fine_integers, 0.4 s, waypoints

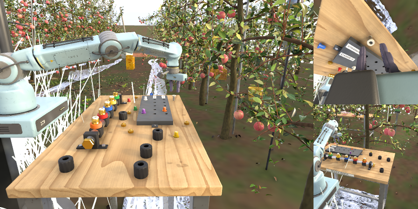R 736 247 912, 0 0 -100, 81 -58 0, 30. Camera 638 -800 1155, 1 95 -30, 100 -1 0
73576,24713,91203,27900,14393,-43,3020

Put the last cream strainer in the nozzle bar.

73695,24510,88864,27904,14385,-35,3020
